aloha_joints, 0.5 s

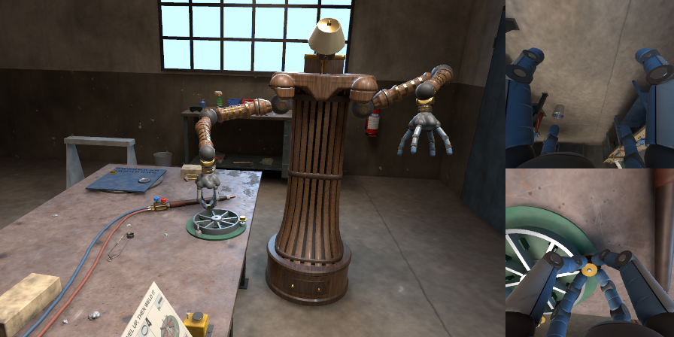R joints 77 81 -106 96 79 -76 -128, 605 -548 813, -1 0 -100, -87 50 1, 24, tips 0 -20 178, 22 -4 179, 4 23 179, -24 4 178. L joints 95 117 -84 127 102 -64 -3, 551 480 1163, 32 4 -95, -75 61 -23, 195, tips 0 110 179, 110 0 179, 0 -110 179, -110 0 179. Torso joints 311. Base. Camera 2243 -30 1571, -94 -16 -31, -18 98 3
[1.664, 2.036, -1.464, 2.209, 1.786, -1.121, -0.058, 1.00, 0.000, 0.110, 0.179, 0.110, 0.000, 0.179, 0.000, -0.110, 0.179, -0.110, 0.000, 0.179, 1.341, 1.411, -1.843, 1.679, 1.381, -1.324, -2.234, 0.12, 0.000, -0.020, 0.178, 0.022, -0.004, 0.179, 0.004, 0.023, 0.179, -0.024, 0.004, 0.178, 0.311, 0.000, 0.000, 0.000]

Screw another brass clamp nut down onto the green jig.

[1.665, 2.036, -1.464, 2.209, 1.786, -1.121, -0.058, 1.00, 0.000, 0.110, 0.179, 0.110, 0.000, 0.179, 0.000, -0.110, 0.179, -0.110, 0.000, 0.179, 1.361, 1.348, -1.786, 1.687, 1.318, -1.383, -1.345, 0.04, 0.000, 0.006, 0.161, -0.015, 0.000, 0.152, 0.000, -0.015, 0.152, 0.012, 0.000, 0.154, 0.311, 0.000, 0.000, 0.000]
